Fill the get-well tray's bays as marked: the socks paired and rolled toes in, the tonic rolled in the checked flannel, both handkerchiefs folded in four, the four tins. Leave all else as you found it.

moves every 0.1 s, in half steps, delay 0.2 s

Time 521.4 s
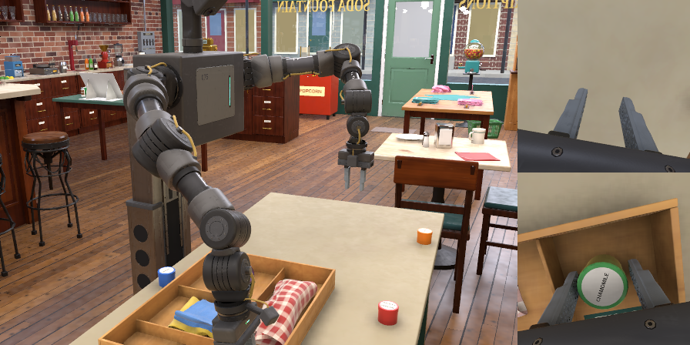C516 R493666461515599493461500408058e450563508 L581633663500600500588500453040e578529713

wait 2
R497478502
R494456502
R496432501
R499420506
R520422520500502497500
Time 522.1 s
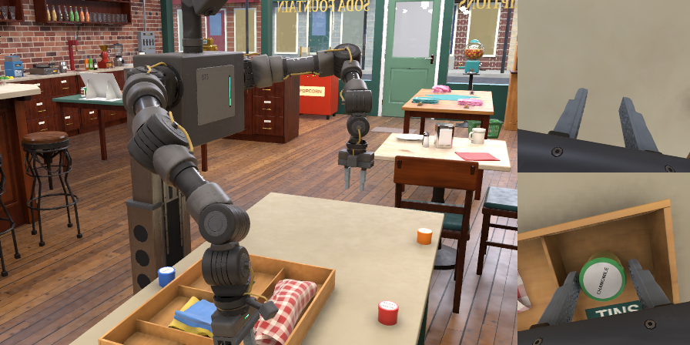C516 R493662461515599493461499408058e447559506 L581633662500600500588500453040e578529713

R540438538499502496503
R557454552498500494500
R562466556497500492505
R568474560497502492500
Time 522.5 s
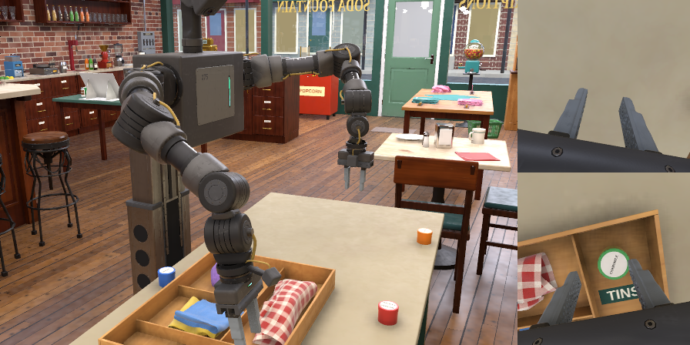C516 R498646466517598492460500408058e441547504 L581633663500600500588500453040e578529713

R567480560497502492500
R569484559497502492500
R572488559499502491503
R572492559499502491500
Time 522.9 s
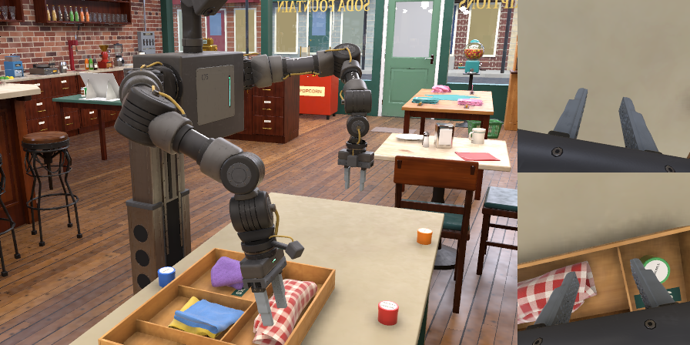C516 R512641478523597489459499409063e445545504 L581633663500600500588500453040e578529713

R574496558497502492500e545500515
R572502556497502492500e552502517
R575504557497504492500
R573508554497504492500
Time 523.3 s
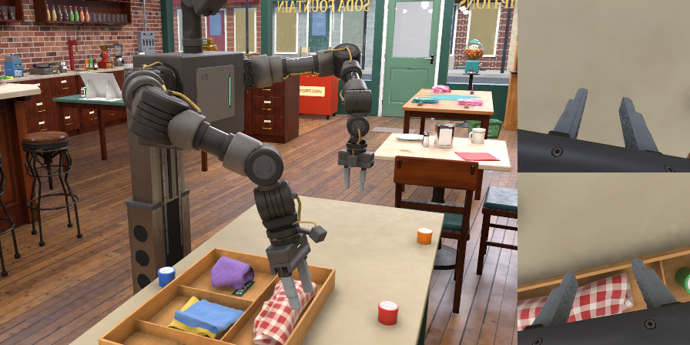C516 R525639488527595488458500409066e451546506 L581633663500600500588500453040e578529713

R574510552497504492503
R575512550497504492500
R577512548495502493500
R575516547495502493500
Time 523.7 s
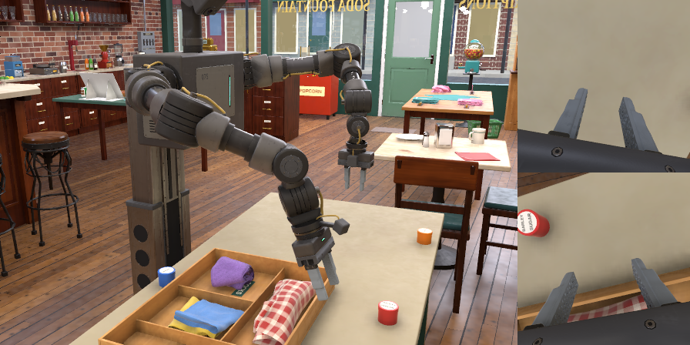C516 R542641501532593484455501411069e466549512 L581633663500600500588500453040e578529713

R579516545497502492500
R578520540497502492500
R580524536495500493500
R577534528495500493500
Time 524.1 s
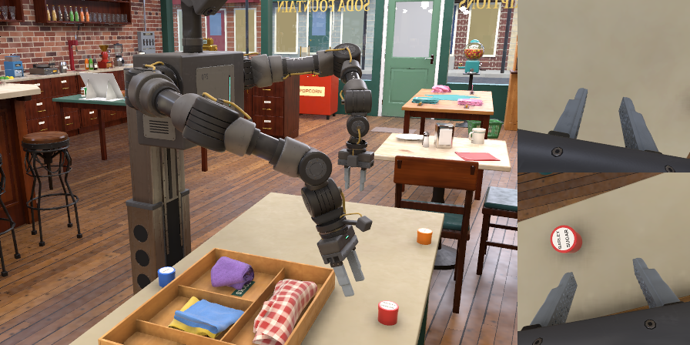C516 R558644510536591482454501411069e480554522 L581633663500600500588500453040e578529713

R570546522497500495500
R550564508
R530576498
R513568493499500498500
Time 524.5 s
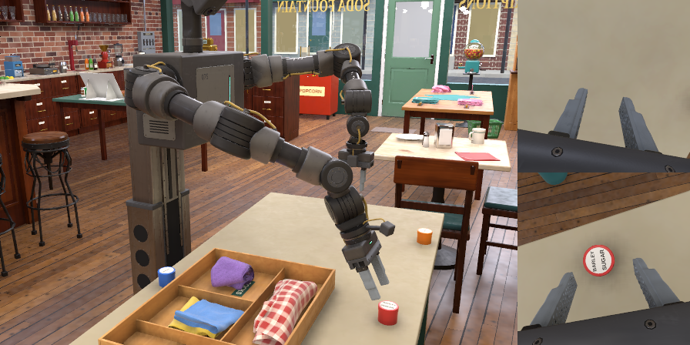C516 R572651515539590480454500411069e490560532 L581633663500600500588500453040e578529713

R504548495
R499524496
R499508498
hold
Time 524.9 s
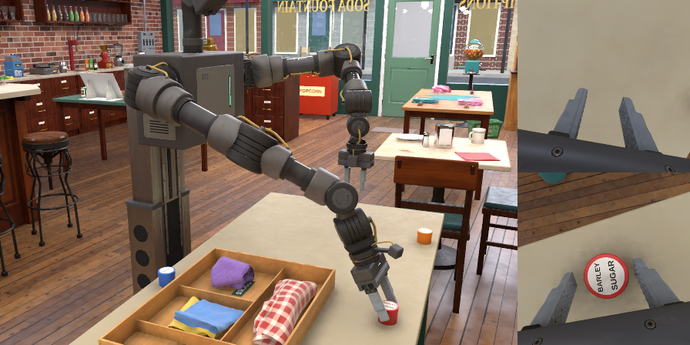C516 R576665515540589479454500411069e496573546 L581633663500600500588500453040e578529713

R498500501500500500473
R500500500
hold
hold
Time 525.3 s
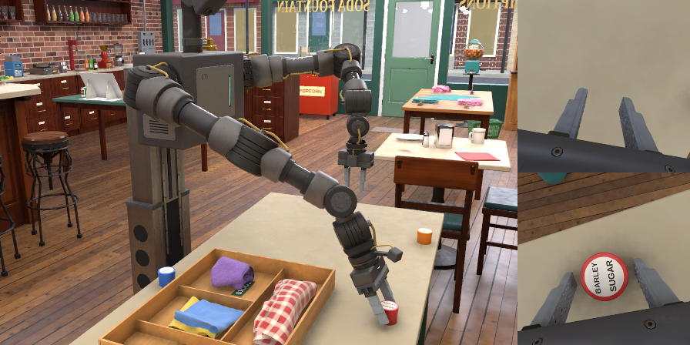C516 R576665515540589479454500411064e496573545 L581633663500600500588500453040e578529713

hold
hold
R498500501500500500495
hold
hold
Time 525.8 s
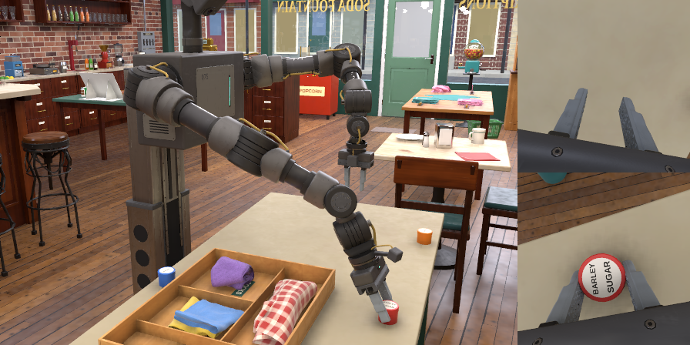C516 R576665515540589479454500411046e496573546 L581633663500600500588500453040e578529713

hold
R500480500
R497458500
R490432497
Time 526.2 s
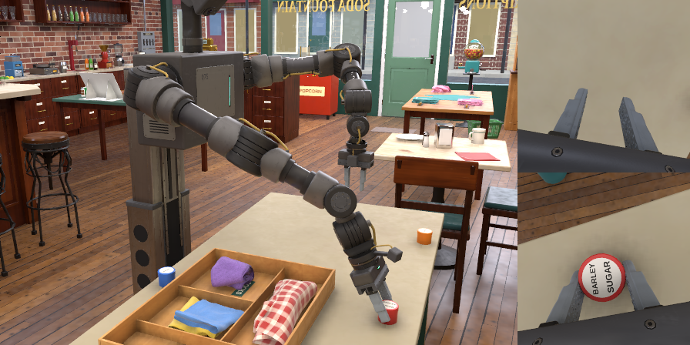C516 R576665515540589479454500411046e496572544 L581633663500600500588500453040e578529713

R477420495
R460426482
R441440466500498500500e441442424
R430458457
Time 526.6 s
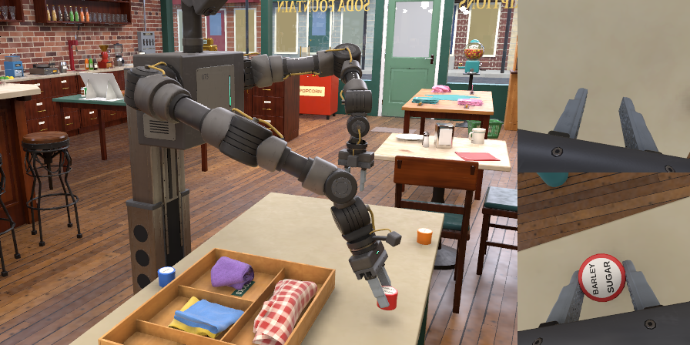C516 R573651514540589479454500411046e488560531 L581633663500600500588500453040e578529713

R425466453
R423474452501496502500
R422478450
R421484451
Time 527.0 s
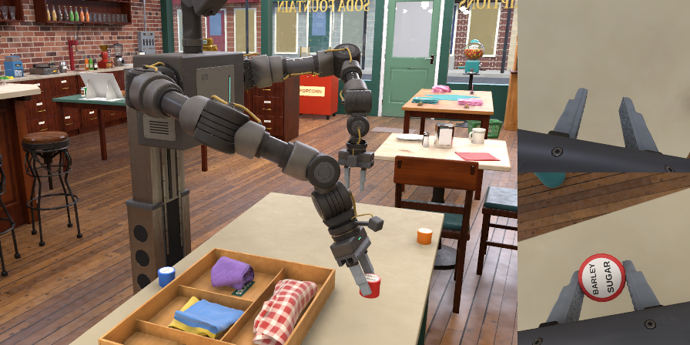C516 R561644507541589479454500411046e478553520 L581633663500600500588500453040e578529713

R419488455502498499500
R418492458502496499500
R416496459500496500500
R416498462
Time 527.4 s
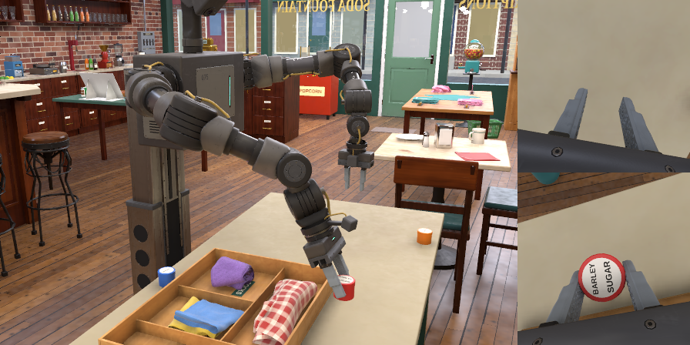C516 R545640497541589480456500410046e461549510 L581633663500600500588500453040e578529713

R416498465500498500500
R412496467500496500500
R412496467e415488485
R412498467500498500500e419490489
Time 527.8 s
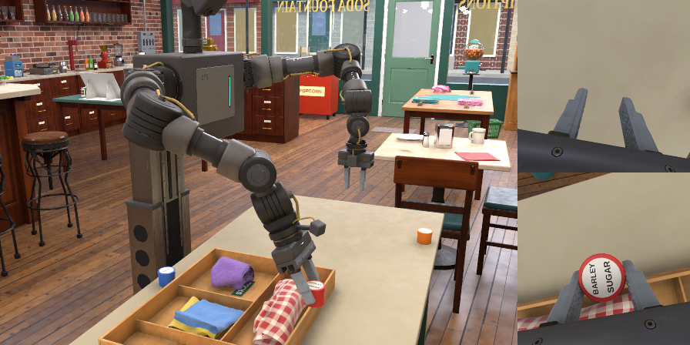C516 R527639489541589481458500409046e444548504 L581633663500600500588500453040e578530713

R415498467500498500500e421488493
R412500467
R416498465500498500500
R416498465
